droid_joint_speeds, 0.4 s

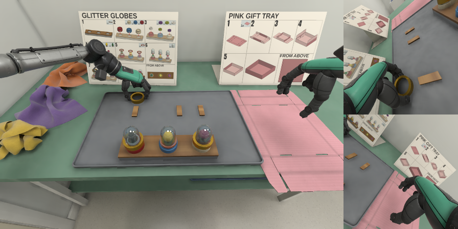R joints 146 93 -116 132 -103 74 -142, 453 -310 172, 0 0 -100, 100 5 0, 69, tips 15 5 124, 24 89 125, 6 89 126, -10 40 66, -22 40 59. L joints 107 33 -112 61 137 -54 -64, 646 143 22, 0 1 -100, -27 96 0, 51, tips 15 -13 125, 23 -79 126, 6 -79 125, -10 -40 63, -21 -40 57. Torso joints 175. Base. Head 0 35. Camera 180 0 417, 68 0 -74, 0 -100 0

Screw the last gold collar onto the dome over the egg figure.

[-0.01, 0.00, -0.01, 0.00, -0.01, -0.01, 0.00, 0.28, 0.000, 0.000, 0.000, 0.000, 0.000, 0.000, 0.000, 0.000, 0.000, 0.000, 0.000, 0.000, 0.000, 0.000, 0.000, 0.19, 0.02, -0.05, 0.06, 0.05, -0.09, 0.08, 0.63, 0.002, -0.007, -0.001, 0.000, 0.004, -0.001, 0.000, 0.004, -0.001, 0.000, 0.000, -0.007, 0.002, -0.001, -0.003, 0.003, 0.000, 0.000, 0.000, 0.00, 0.00]
